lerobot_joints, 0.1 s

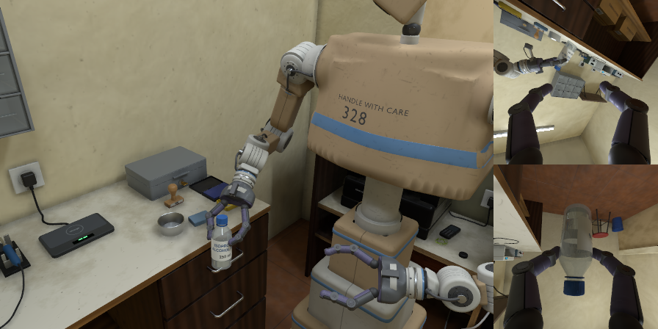R joints -15 25 -10 127 -19 -46 -57, 401 -217 885, 78 28 -56, -31 95 5, 41, tips 0 -29 145, 0 29 146. L joints -4 30 -29 105 -31 8 -46, 331 45 895, 43 -89 -13, 78 44 -45, 76, tips 0 47 146, 0 -46 147. Torso joints 533. Camera 864 320 1431, -64 -63 -44, -70 72 0
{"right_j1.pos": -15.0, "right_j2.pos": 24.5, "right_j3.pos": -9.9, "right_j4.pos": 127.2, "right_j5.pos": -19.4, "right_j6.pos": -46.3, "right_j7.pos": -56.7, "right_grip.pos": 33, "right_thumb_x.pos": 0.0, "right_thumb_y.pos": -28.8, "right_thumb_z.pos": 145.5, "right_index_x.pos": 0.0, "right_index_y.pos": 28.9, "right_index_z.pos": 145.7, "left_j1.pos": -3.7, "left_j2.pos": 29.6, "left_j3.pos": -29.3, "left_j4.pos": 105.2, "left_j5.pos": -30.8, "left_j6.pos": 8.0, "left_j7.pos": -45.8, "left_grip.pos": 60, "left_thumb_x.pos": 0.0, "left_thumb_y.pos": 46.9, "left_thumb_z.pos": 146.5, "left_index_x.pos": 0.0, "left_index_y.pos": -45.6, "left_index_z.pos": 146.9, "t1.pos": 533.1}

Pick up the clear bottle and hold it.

{"right_j1.pos": -17.5, "right_j2.pos": 15.5, "right_j3.pos": -15.1, "right_j4.pos": 119.6, "right_j5.pos": -10.0, "right_j6.pos": -34.2, "right_j7.pos": -77.4, "right_grip.pos": 21, "right_thumb_x.pos": 0.0, "right_thumb_y.pos": -3.2, "right_thumb_z.pos": 136.5, "right_index_x.pos": 0.0, "right_index_y.pos": -8.3, "right_index_z.pos": 130.2, "left_j1.pos": -0.4, "left_j2.pos": 26.0, "left_j3.pos": -34.4, "left_j4.pos": 97.1, "left_j5.pos": -26.2, "left_j6.pos": 9.3, "left_j7.pos": -65.1, "left_grip.pos": 60, "left_thumb_x.pos": 0.0, "left_thumb_y.pos": 46.7, "left_thumb_z.pos": 146.5, "left_index_x.pos": 0.0, "left_index_y.pos": -46.0, "left_index_z.pos": 146.9, "t1.pos": 533.7}
